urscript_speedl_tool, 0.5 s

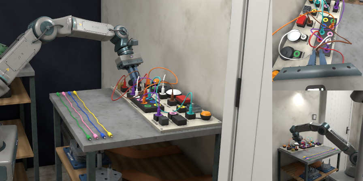R 15 531 1848, 38 81 -45, -76 -1 -65, 10. Base. Camera 606, 1 29 96, 100 -2 0

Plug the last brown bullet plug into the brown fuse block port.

speedl(in_tool([0.024, 0.000, 0.020, 0.00, 0.00, 0.00]), a=5)
rq_move(254)
set_base([0.000, 0.000, 0.000])
